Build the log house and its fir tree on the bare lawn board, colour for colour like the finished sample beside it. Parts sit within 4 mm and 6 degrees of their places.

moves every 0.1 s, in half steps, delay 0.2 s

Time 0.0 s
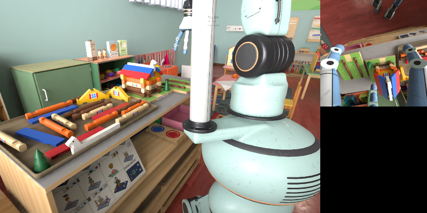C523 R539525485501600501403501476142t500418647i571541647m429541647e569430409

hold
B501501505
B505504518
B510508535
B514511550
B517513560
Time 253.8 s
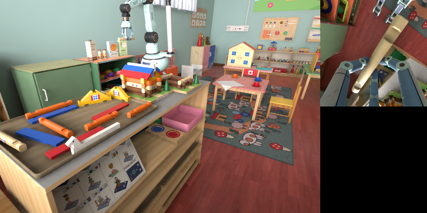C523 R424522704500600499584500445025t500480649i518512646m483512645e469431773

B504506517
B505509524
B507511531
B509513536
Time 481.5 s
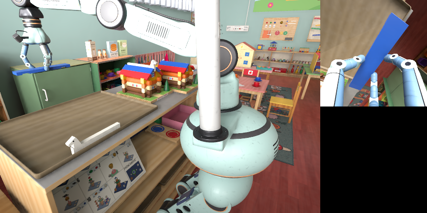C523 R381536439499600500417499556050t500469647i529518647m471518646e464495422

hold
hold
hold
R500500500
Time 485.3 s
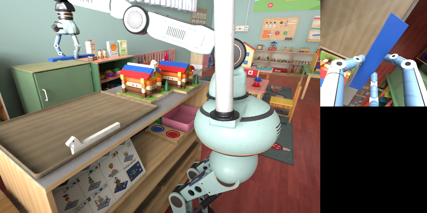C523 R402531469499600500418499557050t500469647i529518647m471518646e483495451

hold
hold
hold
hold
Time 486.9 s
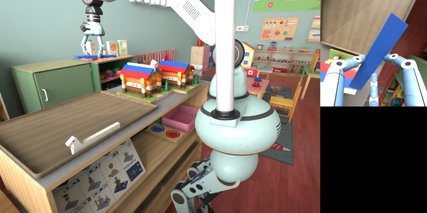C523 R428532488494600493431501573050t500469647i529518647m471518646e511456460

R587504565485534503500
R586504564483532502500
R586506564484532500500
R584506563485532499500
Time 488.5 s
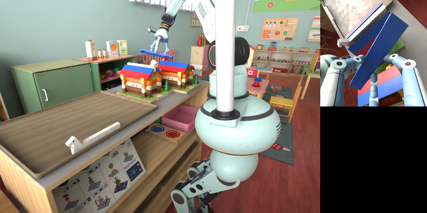C523 R506537546471584455522552583050t500469647i529518647m471518646e545456492

R587510563480524491500
R588512564480522491500
R586518560483518493500
R580524554489512494500
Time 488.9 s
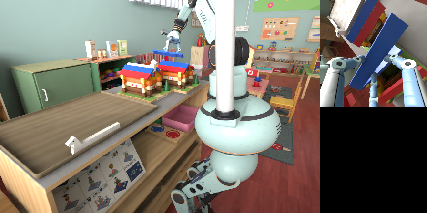C523 R523538558467579449538561570050t500469647i529518647m471518646e554467506

R557534533495506497500
R535542512
R511534497
R496522491
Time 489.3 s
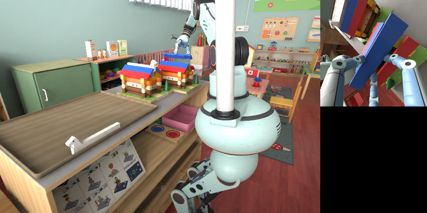C523 R536545566466577447543564564050t500469647i529518647m471518646e560478514

R493512492
R496506495
R499502497
hold
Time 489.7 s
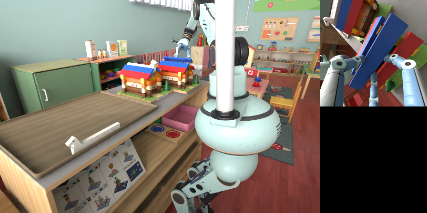C523 R536549564466577447543563564050t500469647i529518647m471518646e560477514

R500502500
hold
hold
hold
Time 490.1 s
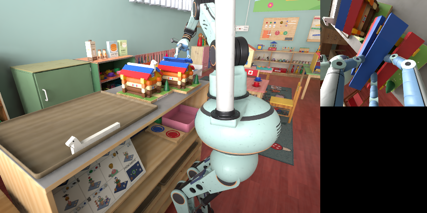C523 R536549564466577447543563564050t500469647i529518647m471518646e560477514

R497502496503502499500
R498508492505502498500
R499508493
R497506496503500499500
R496506498
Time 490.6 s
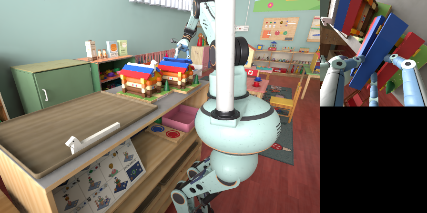C523 R535551563466579449544561565050t500469647i529518647m471518646e559475512

R497504496
R500504496
R497504496
hold
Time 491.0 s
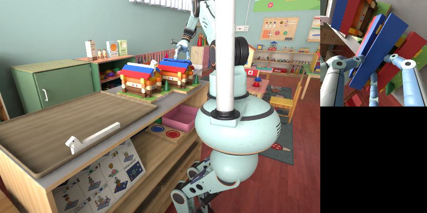C523 R535552562466579449544561566050t500469647i529518647m471518646e559474512

R500502500
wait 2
Rt500502500i500499500m499499501
R498500499t500501500m500499500
Rt500499500i501500500m499500500
Rt500498500i503501500m498501500
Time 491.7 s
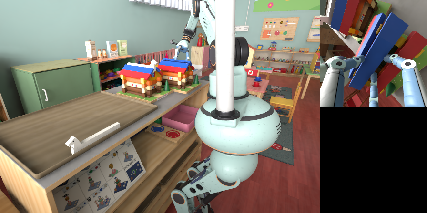C523 R535552562466579449544561566053t500467648i530519647m470519647e559474512

Rt500496500i505502500m496502500
Rt500492499i507502500m493503500
Rt500494499i505501499m493502500
Rt500497499i502500499m496501500
Rm499500500
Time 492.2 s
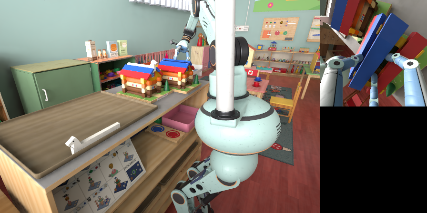C523 R535552562466579449544561566065t500460647i535521647m465522647e559474511

R500498500
R502496501m500499500
R503494504
R504492505
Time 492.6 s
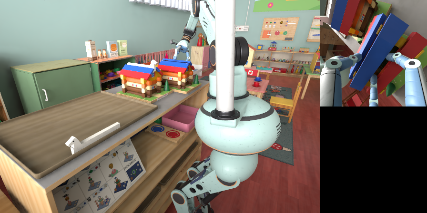C523 R535552562466579449544561566066t500460646i536521646m464522647e559473511

R507484508i499499500
R509474512
R508452507m501499500
R499436488501498503500m502499500
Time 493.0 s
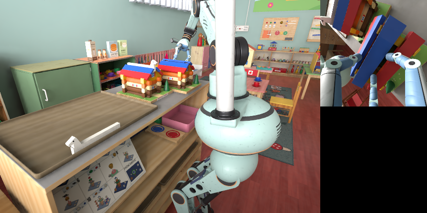C523 R536547564466579449545561566066t500460646i535520646m463521647e560474512

R483442452504496502500
R464460419505494503500
R454472405507490504500
R452484404510486503500
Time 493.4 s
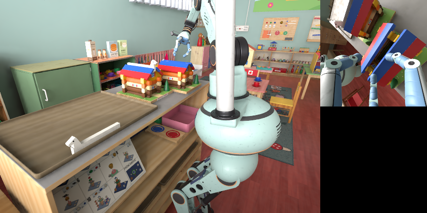C523 R531536552466580451541559569064t500460646i535520646m465520647e558461502

R452492404513482505500
R451492401515480506500
R452492404516480504500
R450494403516478504500
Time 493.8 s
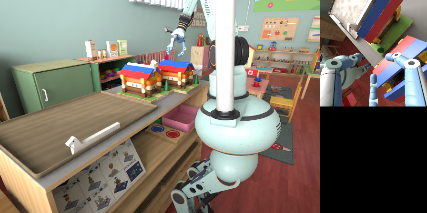C523 R522534533469584455530554579064t500460646i535520646m465520647e553446483

R451494401516478504500
R451494401515478506500
R450494403515476506500
R450494403514476503500
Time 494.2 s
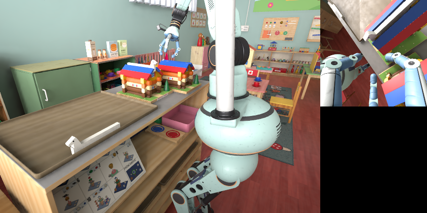C523 R511533512473588461514544589064t500460646i535520646m465520647e552437463

R452492404514478503500
R452494404514478503500
R454494405514476503500
R452494404512476502500
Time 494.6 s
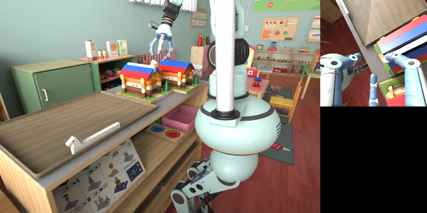C523 R499532488478592468495531595064t500460646i535520646m465520647e556432446

R450494403512476502500
R452494404512476502500
R452494404511476501500
R450494403511476501500
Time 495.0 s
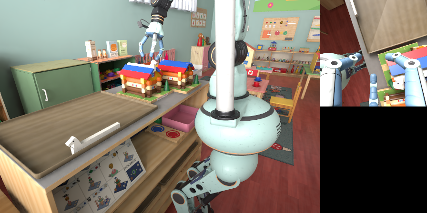C523 R490531469482595474479522595064t500460646i535520646m465520647e562430438

R449494404511476501500
R449492404511476501500
R449494404512476499500
R449494404510474499500
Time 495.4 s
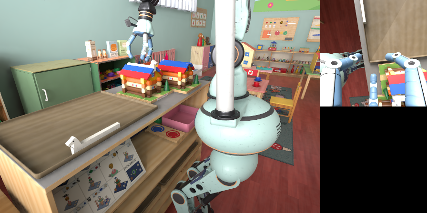C523 R479529447486597480461513591064t500460646i535520646m465520647e564430439

R448494402510474499500
R450496403510474499500
R450496403510474499500
R447496404510474499500
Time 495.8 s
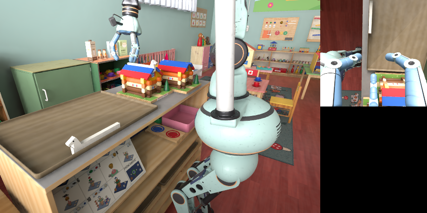C523 R467528423491599488442505581064t500460646i535520646m465520647e555432440

R449504404509476496500
R451516405509476496500
R453536411508474498500
R458556418506474497500
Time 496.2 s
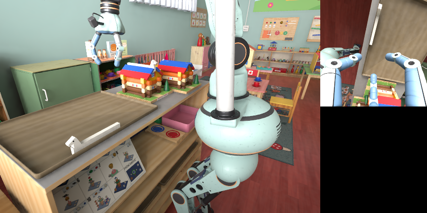C523 R458529405495600494430501571064t500460646i535520646m465520647e539436434

R465574434506478497500
R472586446506484497500
R479594459504488497500
R484602471503490499500
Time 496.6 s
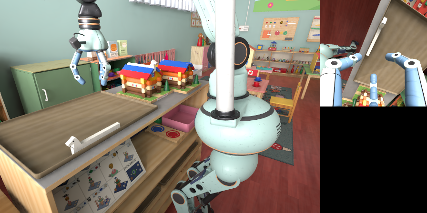C523 R450547388500600500418500557064t500460646i535520646m465520647e522444423

R490604481
R493600487499498502500
R497560494
R500518500
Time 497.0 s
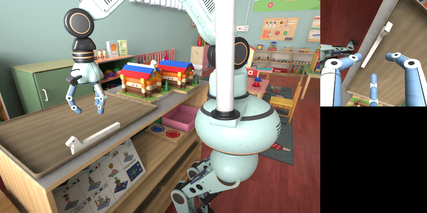C523 R448567384500600501416499554064t500460646i535520646m465520647e510454417

hold
R502500501
R500506500
R498530499
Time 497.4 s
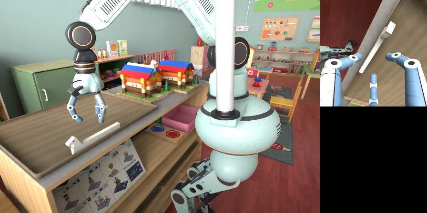C523 R448569384499600501416499554064t500460646i535520646m465520647e510454416

R498552499
R498546499
R500530500
R502516501
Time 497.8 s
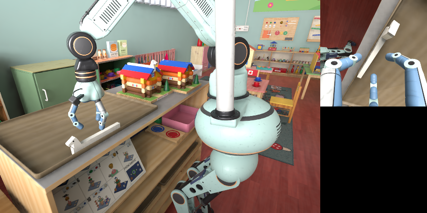C523 R447578384500600501416499554064t500460646i535520646m465520647e506458415

R500508500
R498502499
hold
R500500500
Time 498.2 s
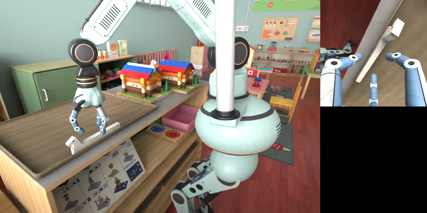C523 R447580384499600501416499554064t500460646i535520646m465520647e505459414

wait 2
R500504500t500505500i492495500m505497500
R500510500
R499518502i496498500
R497522501t500505500i496498500m505497500
R498522499i498499500
